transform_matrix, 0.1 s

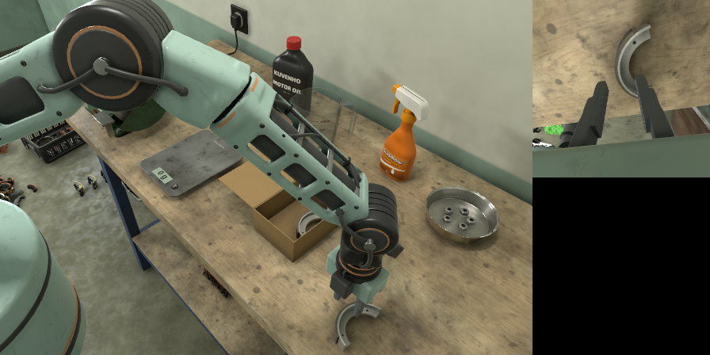R 51 -670 44, 0 0 -100, -71 -71 0, 32. Camera -323 -549 704, 73 4 -69, 5 -100 -1
matrix: 0.707 -0.707 -0.002 0.051 -0.707 -0.707 0.003 -0.670 -0.004 -0.001 -1.000 0.044; gripper: 0.032

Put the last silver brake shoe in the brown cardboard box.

matrix: 0.706 -0.708 -0.005 0.048 -0.708 -0.706 0.003 -0.671 -0.006 0.001 -1.000 0.043
